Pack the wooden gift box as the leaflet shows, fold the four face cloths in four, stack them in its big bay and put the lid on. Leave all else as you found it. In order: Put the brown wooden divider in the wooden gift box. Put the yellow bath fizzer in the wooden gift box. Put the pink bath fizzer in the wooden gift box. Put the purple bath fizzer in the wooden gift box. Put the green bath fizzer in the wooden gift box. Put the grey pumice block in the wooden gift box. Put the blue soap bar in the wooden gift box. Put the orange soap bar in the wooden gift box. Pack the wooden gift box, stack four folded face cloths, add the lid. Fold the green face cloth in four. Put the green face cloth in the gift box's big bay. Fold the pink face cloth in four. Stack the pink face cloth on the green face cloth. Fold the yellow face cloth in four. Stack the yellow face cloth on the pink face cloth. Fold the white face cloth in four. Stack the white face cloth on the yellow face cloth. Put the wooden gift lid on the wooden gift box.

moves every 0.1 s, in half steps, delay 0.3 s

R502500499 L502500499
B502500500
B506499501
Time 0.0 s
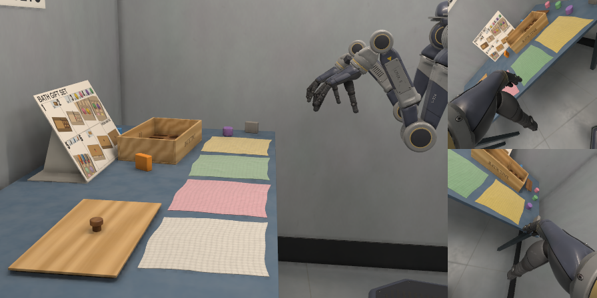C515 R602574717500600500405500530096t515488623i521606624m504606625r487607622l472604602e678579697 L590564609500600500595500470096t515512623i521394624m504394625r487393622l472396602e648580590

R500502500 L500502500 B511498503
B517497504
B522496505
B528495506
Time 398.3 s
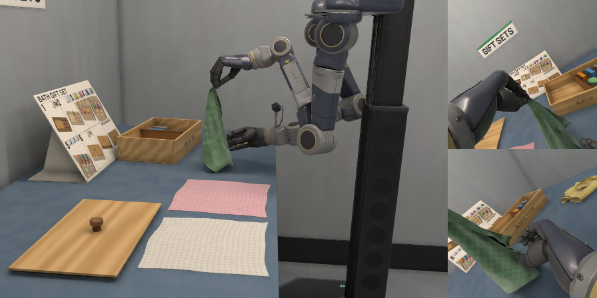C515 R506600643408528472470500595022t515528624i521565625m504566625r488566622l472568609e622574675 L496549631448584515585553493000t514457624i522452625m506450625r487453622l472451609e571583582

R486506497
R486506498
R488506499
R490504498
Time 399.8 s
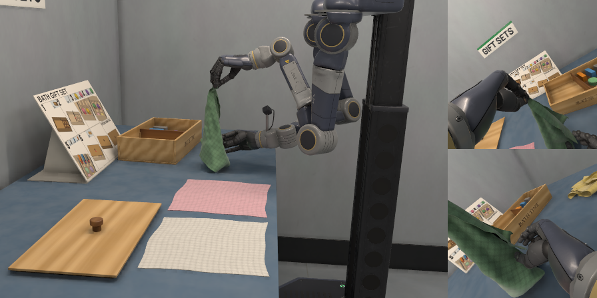C515 R499603641408528472470499595022t515528624i521565625m504566625r488566622l472568609e614578675 L496549631448584515585553493000t514457624i522452625m506450625r487453622l472451609e571583582

R487504501t500496502i500501501m500498501r500502500l500502500
R487504501t500502500i500499500m500499500r500499500l500499500
R492504500t501508497i500496499m500498499
R494504500t501515495i500492498m500496499r500496500l500496500
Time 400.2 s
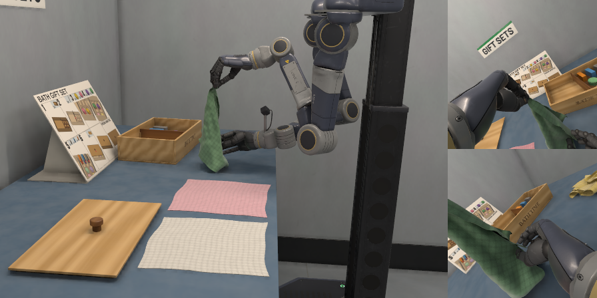C515 R496603642408528472470500595009t516538622i521560624m504563624r488560622l472562609e611579675 L496549631448584515585553493000t514457624i522452625m506450625r487453622l472451609e571583582

Rt501508498i500496499m500497500
Rt500499501i499500500m500499500
Rt500497501r500498500l501498500
Rt500495502i500500501
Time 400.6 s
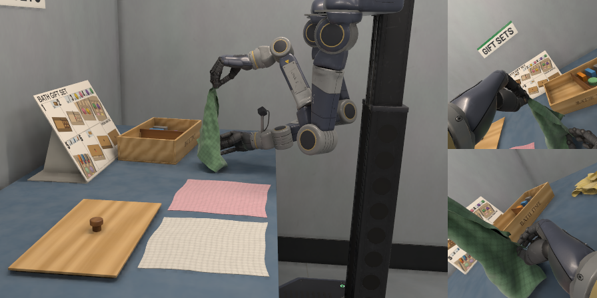C515 R494604642408528472470499595001t516543621i521557624m504561624r488559622l472561609e610579675 L496549631448584515585553493000t514457624i522452625m506450625r487453622l472451609e571583582

Rt499495502i501501501m500501501
Rt499495502
Rr500499500l500499500
hold
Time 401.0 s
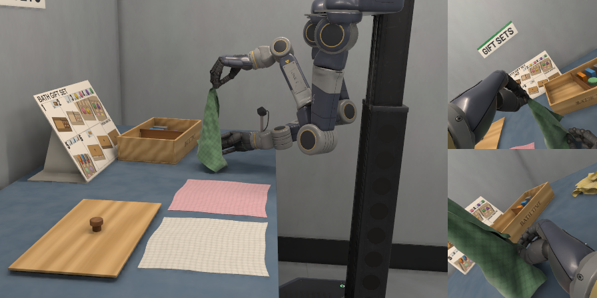C515 R494604642408528471470499595002t516542622i520558624m504560624r488557622l473559609e610579675 L496549631448584515585553493000t514457624i522452625m506450625r487453622l472451609e571583582

Rt500494501i500504501m500502501r500507500l500507500
Rt500502501i500498501m500496501r500496500l500498500
Ri500496500m500495500l500495500
Rt500505500i500494500m500494500r500494500l500495500
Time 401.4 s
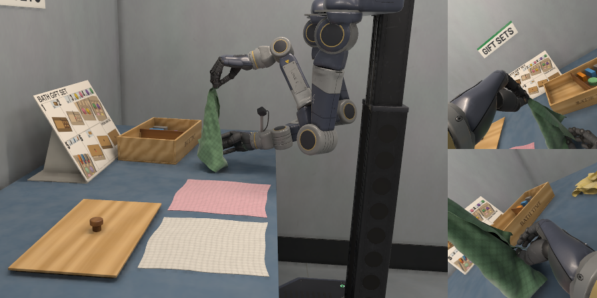C515 R494604642408528471470499595008t515537624i521559625m504561625r488556622l473557609e610579675 L496549631448584515585553493000t514457624i522452625m506450625r487453622l472451609e571583582

Rt500506500i500494500m500494500r500494499l500495500
Rt500505500i500495500m500494500r500494500l500495500
Rt500506500i500493499m500494499l500495500
Rt500506499i500493498m500494499l500496500
